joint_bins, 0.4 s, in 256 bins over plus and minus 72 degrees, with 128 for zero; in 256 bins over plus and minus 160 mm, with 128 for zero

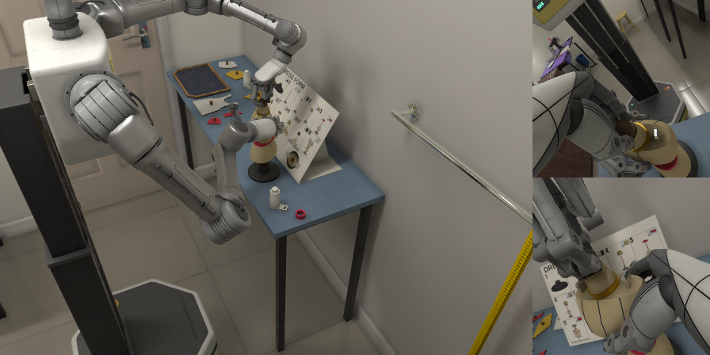R joints 30 22 -67 100 -21 -45 136, 590 108 1028, 24 83 -50, 96 -28 0, 73, tips 11 5 134, 26 94 136, 7 95 135, -11 93 131. L joints 85 37 -85 78 128 -93 -114, 599 113 1112, -1 0 -100, 98 19 -1, 18, tips 16 -33 134, 25 -68 135, 6 -67 134, -11 -46 60. Torso joints 911. Base. Camera 45 -1137 1916, 31 70 -64, 91 -42 -1

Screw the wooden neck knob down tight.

123 119 130 126 117 111 133 143 128 128 128 128 128 128 128 128 128 128 128 128 128 128 128 127 128 128 128 7 128 127 128 128 128 128 128 128 128 128 128 128 128 128 128 128
